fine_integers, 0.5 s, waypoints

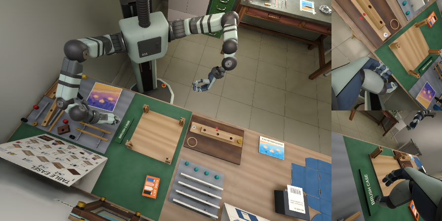R 473 -340 137, 0 1 -100, 20 98 1, 35, tips 12 16 104, 20 64 105, 5 64 105, -8 34 55. L 474 140 244, -32 -91 -28, -39 -14 91, 20, tips 12 -23 105, 18 -55 105, 3 -55 105, -10 -56 102. Base. Camera 855 -200 962, -38 18 -91, 36 93 3
47279,-34015,13656,3158,31254,170,3532,1226,1568,10416,1976,6366,10509,537,6353,10537,-814,3423,5488,47402,13991,24427,17489,-6026,-50,1960,1242,-2317,10452,1759,-5538,10506,350,-5535,10481,-1043,-5586,10218,0,0,0

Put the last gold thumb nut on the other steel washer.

42544,-45334,12063,11649,29174,134,3559,1255,1588,10414,1951,6323,10509,535,6416,10534,-817,3422,5497,47399,13978,24428,17503,-6028,-49,1915,1226,-2323,10454,1757,-5557,10510,349,-5474,10486,-1046,-5572,10222,10,20,2
